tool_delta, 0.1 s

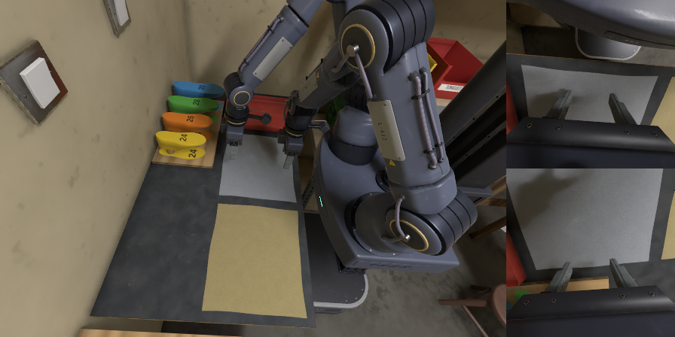R -4 581 542, -1 100 0, -4 0 -100, 67. L 174 599 531, 0 100 0, -5 0 -100, 66. Base. Camera 1414, 8 78 62, 100 -10 0

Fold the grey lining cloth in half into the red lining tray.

R500500516500500500500 L500497502500500500500 B500500500
